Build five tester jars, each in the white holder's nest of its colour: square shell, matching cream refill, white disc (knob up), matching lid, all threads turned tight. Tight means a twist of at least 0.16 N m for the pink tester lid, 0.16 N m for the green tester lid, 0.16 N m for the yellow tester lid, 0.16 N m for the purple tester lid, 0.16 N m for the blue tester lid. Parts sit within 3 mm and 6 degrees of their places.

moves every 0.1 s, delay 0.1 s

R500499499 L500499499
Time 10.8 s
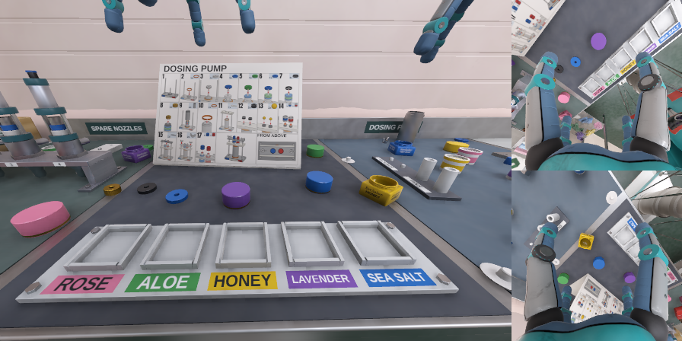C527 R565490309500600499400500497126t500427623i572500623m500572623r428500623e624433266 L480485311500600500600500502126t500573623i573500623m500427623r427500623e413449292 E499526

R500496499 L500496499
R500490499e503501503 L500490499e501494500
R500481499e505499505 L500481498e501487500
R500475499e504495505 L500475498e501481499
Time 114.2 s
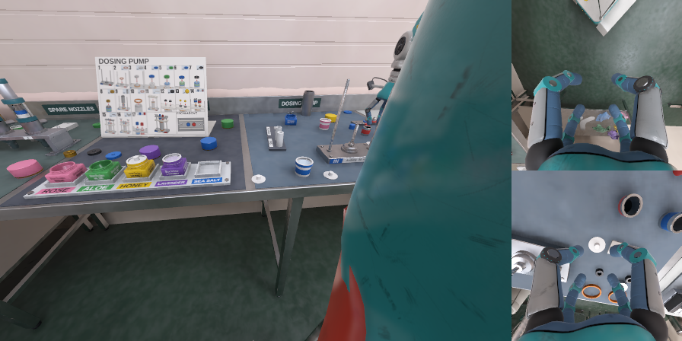C535 R608550395500600500593500462053t500467623i533500623m500533623r467500624e595450341 L418536221500600500581500441060t500536623i536500623m500464623r464500623e390470156 E446534

R500499500
hold
R500499500
hold
R500502500t500508500i491500500m500491500r509500500
R500507501t500512500i488500500m500487500r513500500
R500511501t500512500i487500500m500487500r513500500
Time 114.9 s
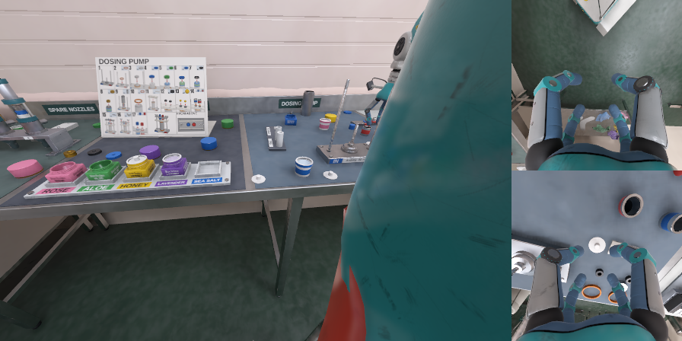C535 R608551395500600500593500462045t500471623i529500624m500529624r471500624e595451342 L418536221500600500581500441060t500536623i536500623m500464623r464500623e390470156 E446534

R500512501t500503500i497500499m500496499r504500499
R500512500t500505498i491500497m500491497r509500497
R500512500t500502499i498500499m500498499r502500499
R500512500t500504499i494500498m500494498r506500498
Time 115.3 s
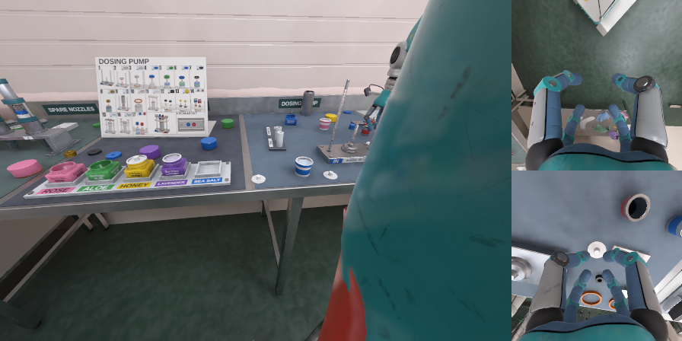C535 R608557395500600500593500462025t500480622i519500622m500518622r481500622e593455344 L418536221500600500581500441060t500536623i536500623m500464623r464500623e390470156 E446534

R500512500t500506498i492500497m500492497r508500497
R500512500t500505498r508500497
R500512500t500497501i504500502m500504502r497500502
R500512500t500499501i501500501m500501501r499500501
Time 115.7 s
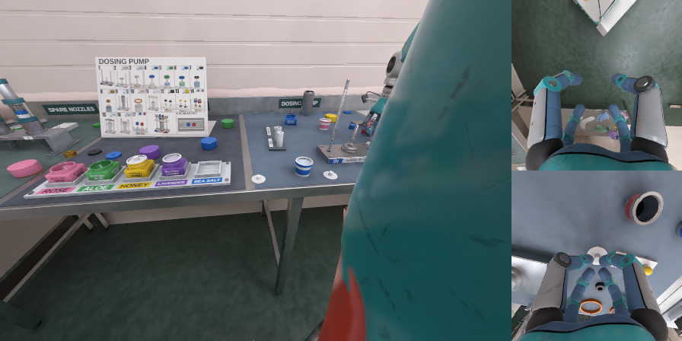C535 R608562396500600500593500462013t500485621i512500620m500511620r489500620e592459346 L418536221500600500581500441060t500536623i536500623m500464623r464500623e390470156 E446534

R501511500t500499502i504500503m500504503r495500503
R500509499t500500501i499500500m500499500r501500500
Rt500500501i502500501m500502501r498500501
R500500500i501500501m500502501r498500501
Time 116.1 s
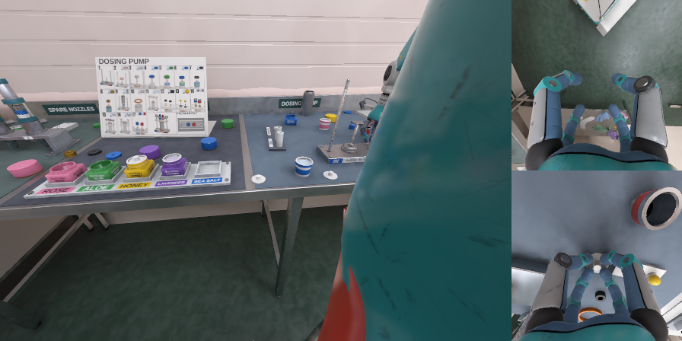C535 R608567395500600500593500462018t500483623i515500622m500515622r485500622e591462347 L418536221500600500581500441060t500536623i536500623m500464623r464500623e390470156 E446534

hold
Rm500503501r497500501
Ri502500501m500503501r497500501
Rt500501500i500500501m500501501r499500501
Rt500505500i497500501m500497501r503500501
R501500500500499500500i496500501
R501500500500498500500t500505500i495500500m500495500r505500500
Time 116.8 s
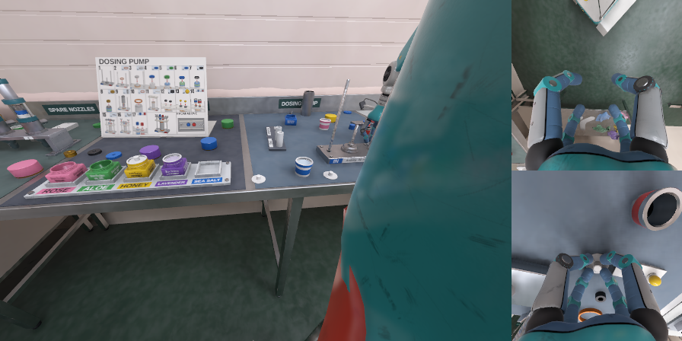C535 R608567396500600500593500462017t500485623i515500623m500515623r484500623e591462347 L418536221500600500581500441060t500536623i536500623m500464623r464500623e391470156 E446534

Rt500500499i494500500m500494500r505500500
R501500499500500500500i494500500m500499500r505500500
R500499499500502500500r501500499
R500494499t500505499i494500497m500494497r506500497
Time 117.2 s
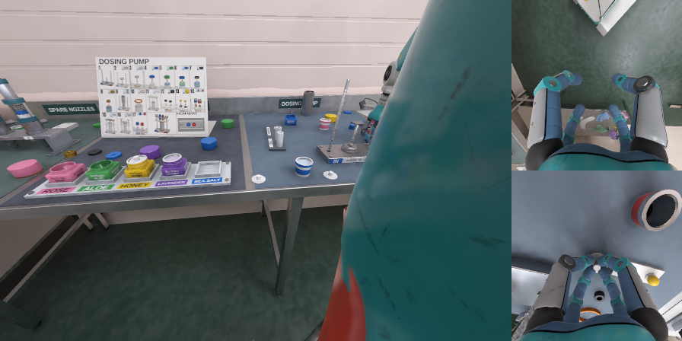C535 R608566396500600500593500463014t500486623i510500624m500513624r488500624e592462347 L418536221500600500581500441060t500536623i536500623m500464623r464500623e391470156 E446534

R500487500t500509497i490500493m500488494r511500494
R496475501t500510496i486500491m500484492r515500492
R489465502
R472467505i488500492m500486492
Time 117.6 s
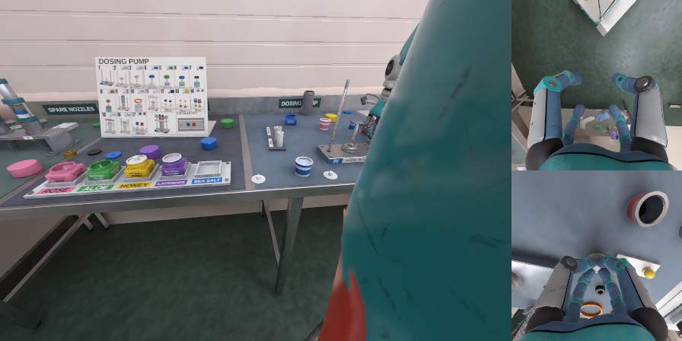C535 R607561396500600500593500462007t500491622i508500623m500512623r488500624e592458345 L418536221500600500581500441060t500536623i536500623m500464623r464500623e390470156 E446534

R453476509
R441484511i488500493r515500492
R439488510
R437490506
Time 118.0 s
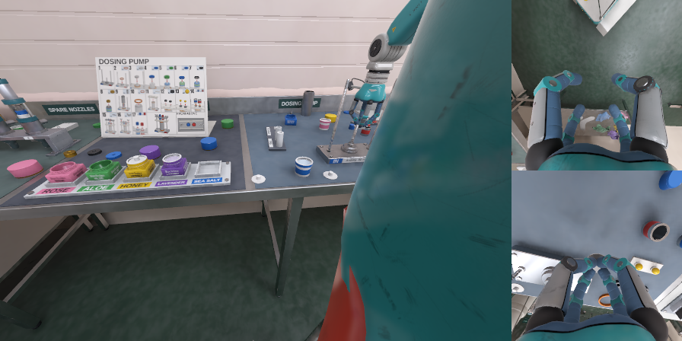C535 R586550400500600500593500463007t500491621i508500623m500511623r488500624e592452344 L418536221500600500581500441060t500536623i536500623m500464623r464500623e391470156 E446534

R437491504
R438492502500501501500
R437493499
R438493496
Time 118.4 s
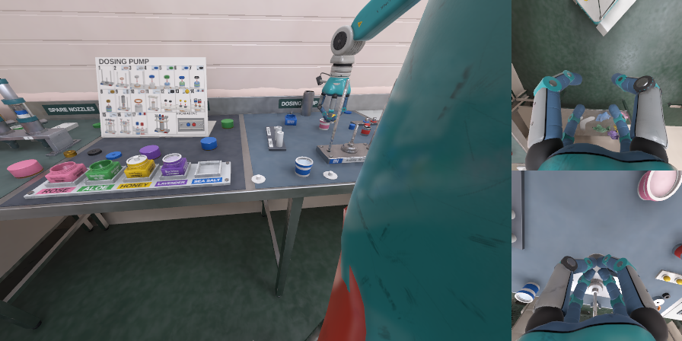C535 R562547401500600500593500462007t500491621i508500623m500511623r488500624e589454347 L418536221500600500581500441060t500536623i536500623m500464623r464500623e390470156 E446534

R437492493e477508514
R438492490
R438492487
R440493484
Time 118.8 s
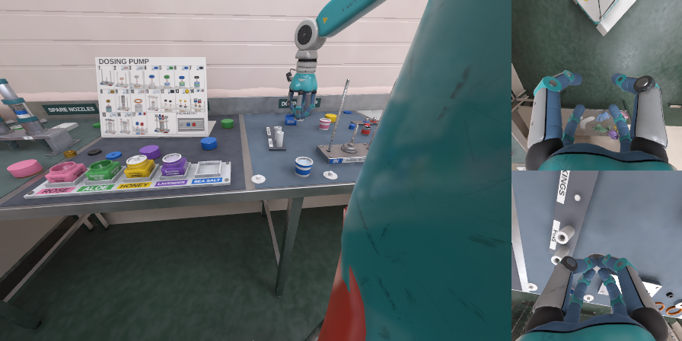C535 R531544398500600500593500462007t500491621i508500623m500511623r488500624e577458353 L418536221500600500581500441060t500536623i536500623m500464623r464500623e391470156 E446534

R440493482
R440492479
R442492476i489501493r515501491
R443492473
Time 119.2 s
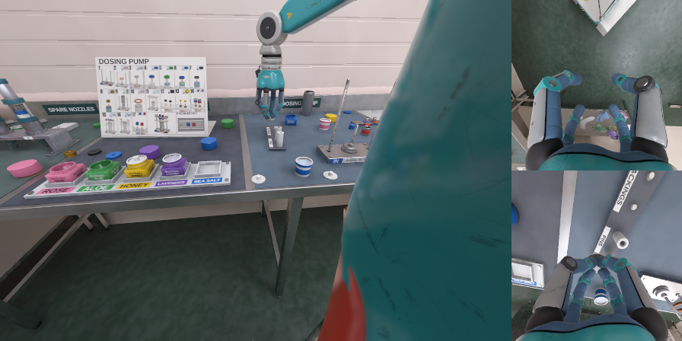C535 R505541390500600500593500462007t500491621i508500623m500511623r488500624e564462358 L418536221500600500581500441060t500536623i536500623m500464623r464500623e391470156 E446534

R443493470e460505506
R445493467i489501494r514501492e460501503
R447494465
R449495463
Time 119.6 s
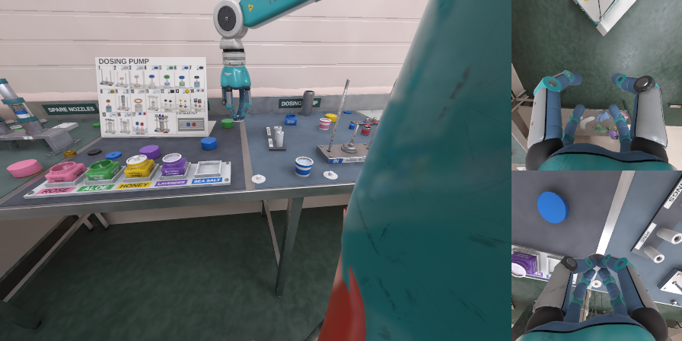C535 R484538378500600500593500462007t500491621i509500622m500511623r489500623e551463359 L418536221500600500581500441060t500536623i536500623m500464623r464500623e391470156 E446534

R450496461
R451498459i489501494m500486492r515501492
R453500458i489501494r515501492
R458506459i489501494r515501492
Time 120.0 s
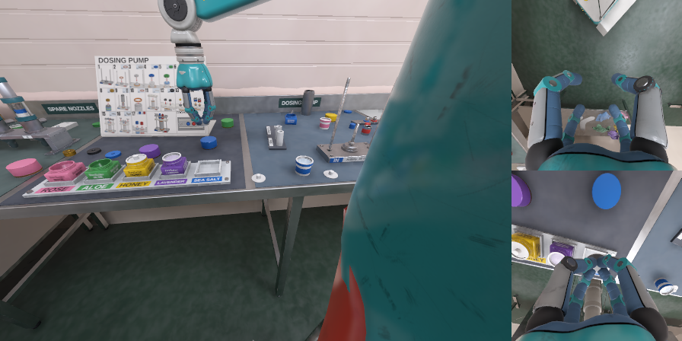C535 R460537359500600500593500462007t500491621i509500623m500511623r489500623e527465357 L418535221500600500581500441060t500536623i536500623m500464623r464500623e391470156 E446534

R465514464i489501494r515501492
R478519476i489501494r515501492
R492521489i489502495r515501492
R499515498i489502495r515502492
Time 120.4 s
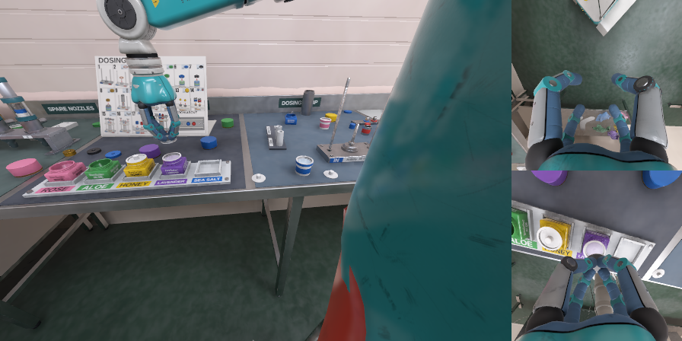C535 R447543347500600500593500462007t500491621i509500623m500511623r489500623e517470353 L419535221500600500581500441060t500536623i536500623m500464623r464500623e391470156 E446534

R501507500i489502494r515502492
Ri489502494r515502492
Ri489502494r515502492
Ri489502494r515502492
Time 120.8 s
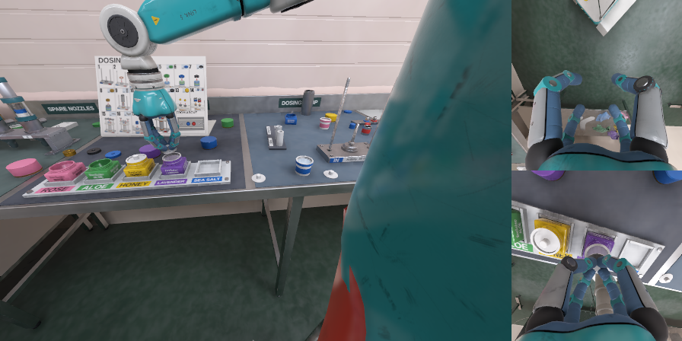C535 R447547346500600500593500462007t500491622i509500623m500511623r489500623e516472353 L418535221500600500581500441060t500536623i536500623m500464623r464500623e391470156 E446534

Ri490502494r515502492
Ri490502494r515502492
R501501501i490502494r515502492
R501505502i490502494r515502491
R501509501i490502495r515502492
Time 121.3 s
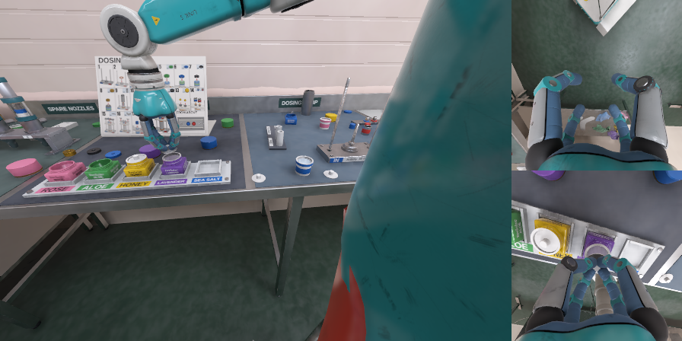C535 R447548347500600500593500462007t500491622i509500623m500511623r489500623e516473353 L418535221500600500581500441060t500536623i536500623m500464623r464500623e391470156 E446534

R501510500i490502495r515502492
R501509499i490502495m501485492r515502492
R501507499i490502494r515502491
R500504500i490502494r515502491
